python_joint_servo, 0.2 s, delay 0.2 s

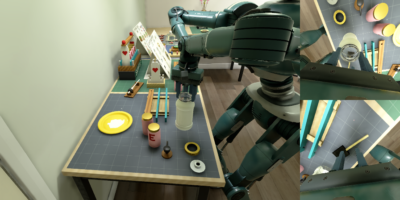R joints 98 45 -125 136 -109 66 -29, 287 -168 836, 1 -1 -100, -85 -53 0, 34. L joints 105 14 -107 108 -80 73 -40, 365 -3 936, 0 0 -100, 76 -65 0, 54. Torso joints 379. Base. Camera 586 569 1316, -11 -83 -54, -99 16 -5
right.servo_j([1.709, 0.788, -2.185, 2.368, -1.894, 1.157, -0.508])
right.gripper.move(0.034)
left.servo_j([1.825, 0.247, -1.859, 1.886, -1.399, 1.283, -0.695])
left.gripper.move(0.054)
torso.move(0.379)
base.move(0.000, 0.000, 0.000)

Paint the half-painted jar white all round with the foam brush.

right.servo_j([1.619, 0.769, -2.136, 2.342, -1.940, 1.185, 0.016])
left.servo_j([1.826, 0.247, -1.858, 1.887, -1.397, 1.285, -0.695])
left.gripper.move(0.044)
torso.move(0.380)
